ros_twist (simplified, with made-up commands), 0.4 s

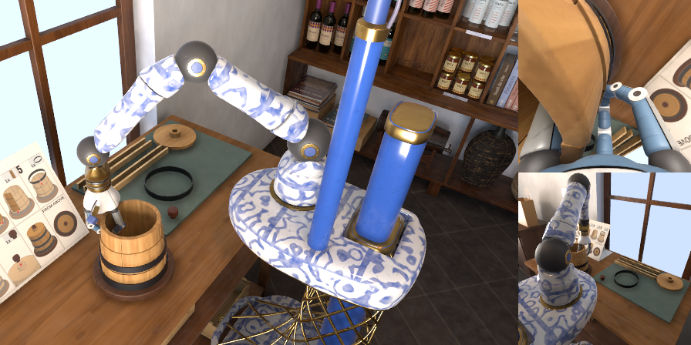R 463 311 104, -7 1 -100, 100 -1 -7, 6, tips 0 -21 146, 1 0 140, -9 5 147. Base. Camera -247 978 1049, 32 -73 -61, -88 -47 10

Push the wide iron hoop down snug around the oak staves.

twist: {linear: {x: 0.000, y: 0.001, z: 0.038}, angular: {x: 0.00, y: 0.00, z: 0.00}}
gripper: {position: 0.000}
thumb: {thumb_x: 0.000, thumb_y: -0.022, thumb_z: 0.009}
index: {index_x: 0.013, index_y: 0.006, index_z: 0.002}
middle: {middle_x: -0.034, middle_y: 0.018, middle_z: 0.019}
cmd_vel: {linear: {x: 0.000, y: 0.000}, angular: {z: 0.000}}
